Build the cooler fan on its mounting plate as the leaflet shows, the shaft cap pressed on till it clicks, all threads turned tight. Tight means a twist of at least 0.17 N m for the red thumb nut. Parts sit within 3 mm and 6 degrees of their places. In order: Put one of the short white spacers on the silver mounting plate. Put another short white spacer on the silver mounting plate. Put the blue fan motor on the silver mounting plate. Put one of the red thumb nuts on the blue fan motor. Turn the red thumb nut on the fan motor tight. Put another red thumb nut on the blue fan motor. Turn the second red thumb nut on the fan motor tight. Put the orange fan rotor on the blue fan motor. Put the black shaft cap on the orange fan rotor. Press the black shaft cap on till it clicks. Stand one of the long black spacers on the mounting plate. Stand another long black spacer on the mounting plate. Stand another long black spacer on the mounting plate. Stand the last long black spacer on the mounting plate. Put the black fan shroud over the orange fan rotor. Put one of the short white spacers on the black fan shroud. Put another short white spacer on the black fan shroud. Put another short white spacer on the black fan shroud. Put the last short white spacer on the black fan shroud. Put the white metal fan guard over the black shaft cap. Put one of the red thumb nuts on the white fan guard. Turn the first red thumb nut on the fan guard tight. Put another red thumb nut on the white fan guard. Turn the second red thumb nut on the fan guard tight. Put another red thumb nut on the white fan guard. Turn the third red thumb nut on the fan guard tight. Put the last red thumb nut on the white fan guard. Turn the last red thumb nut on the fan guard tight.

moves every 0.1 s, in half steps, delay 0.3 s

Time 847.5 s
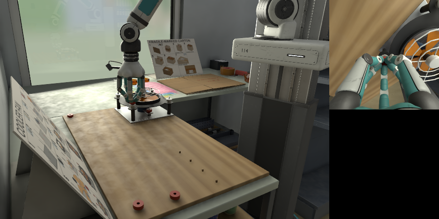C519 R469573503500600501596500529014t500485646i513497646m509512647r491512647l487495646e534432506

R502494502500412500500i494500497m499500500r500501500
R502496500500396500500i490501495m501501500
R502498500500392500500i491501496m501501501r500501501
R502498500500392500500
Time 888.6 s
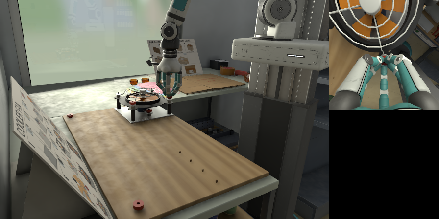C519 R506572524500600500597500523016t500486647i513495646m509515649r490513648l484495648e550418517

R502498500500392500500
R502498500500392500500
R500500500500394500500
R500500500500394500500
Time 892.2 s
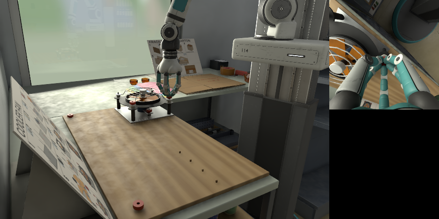C519 R506573524500600500507500400013t500486647i511495645m508512646r491512646l486496646e549418518

R500510498500612500500
R500510498500610500500i507501504
R500510498500610502500l501500500
R500510498500610502500i509501505
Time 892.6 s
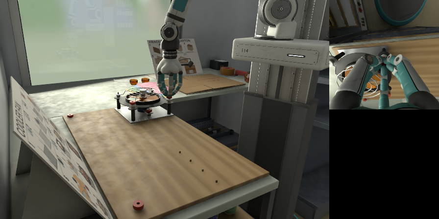C519 R506573524500600500434501425013t500486647i511495645m508512647r491512646l486495647e549418517

R500510500500610500500
R500510500500610500500i510501505
R500510500500610500500i511500505r500499500l501500500
R500510500500612500500
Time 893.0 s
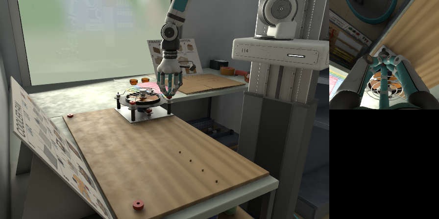C519 R506573524500600500400500494013t500486647i510496645m508512647r491512646l486496647e549418518

R502510500500612500500i512500506
R502510498500610500500i513500506
R502510498500610500500l501500500
R502510500500610498500i514499506r501499500
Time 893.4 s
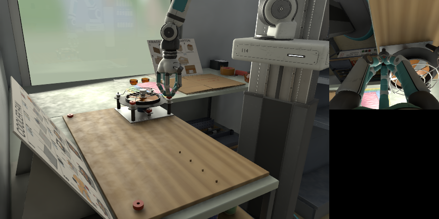C519 R506573524500600500420500560013t500486647i511496645m508512647r491512647l486496647e549418518

R502510500500610498500
R502510500500610498500i515499507
R502510498500610500500
R502510498500610500500i516498507
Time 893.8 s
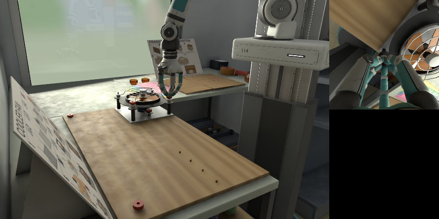C519 R506573524500600500496500600013t500486647i511497646m509512647r492512647l487496647e549418518

R502510500500610498500i516498506m499499499r500498499
R502512500498610498500i516497506r500497499l499500500
R502510500498610498500m499498499
R504510501500608498500i517497507
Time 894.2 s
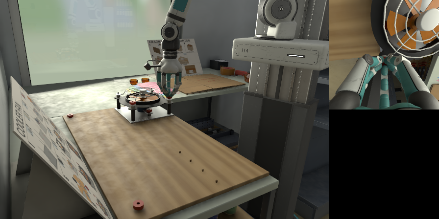C519 R506573524499600500561501580014t500486647i512497646m509512647r492513647l487496647e549418517

R504510499500574498500m498498499
R504510499500532500500i517497507r500498499
hold
Ri517496507m497498499
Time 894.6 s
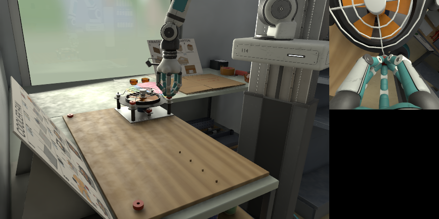C519 R506573524500600500599500513013t500486647i513497646m510512647r492511647l486496647e549418517

R502510500498502498500
R502502500
R502494500498500498500m496498498
R502494500500466500500i513497505r500501500
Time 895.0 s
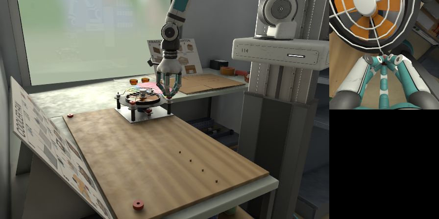C519 R506573524499600500600501510013t500486647i513496646m510512647r491511646l486496647e549418517

R500494500500424500500i492501497
R502496500500400500500i487502495m501501501
R502498500500394500500i488502495
R502498500500392500500m502501501
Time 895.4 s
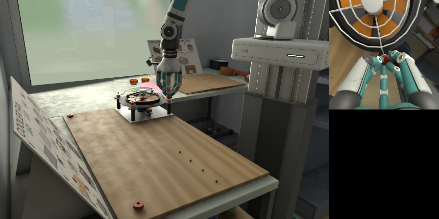C519 R506572524500600500596500527011t500486647i528493652m507510646r491511646l486496647e550418517

R502500500498392500500
R500500500498392500500
R500500500500392500500
R502498500500392500500
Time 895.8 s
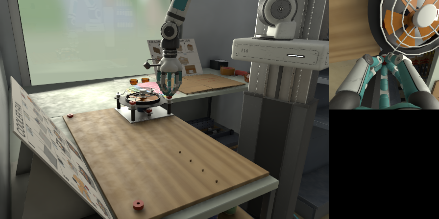C519 R506572524500600500541500591012t500486647i514495647m508511647r491511646l486496647e550417517

R502498500500392500500
R502498500500392500500
R502500500500394500500
R502500500500394500500
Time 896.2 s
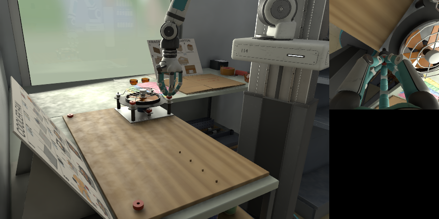C519 R506572524500600500463500593012t500486647i514495647m508511647r491511646l486496647e550417517

R502500500498392500500
R502498500498392500500
R500498500500392500500
R502498500500392502500
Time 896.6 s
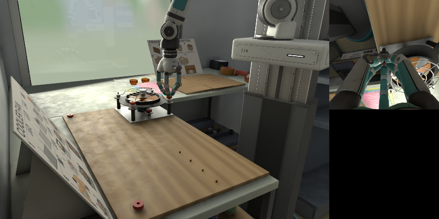C519 R506572524500600500413500549012t500486647i514495647m508511647r491511646l486496647e550417517

R502500500500392500500
R502500500500394500500
R500498500500392500500
R502498500500392500500
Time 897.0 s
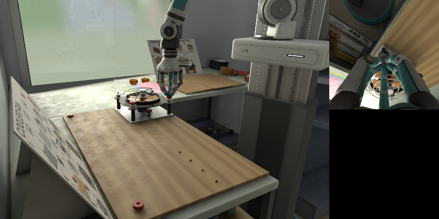C519 R506572524500600500407500462012t500486647i514495647m508511647r491511646l486496647e550417517

R502498500500392500500
R502500500500394500500
R500500500500394502500
R500498500500392502500
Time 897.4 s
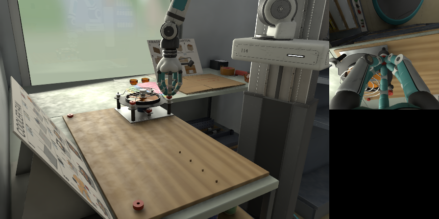C519 R506572524500600500462500407012t500486647i514495647m508511647r491511646l486496647e550417517

R502498500500392500500
R502498500500392500500
R502500500500392500500
R502500500500392500500
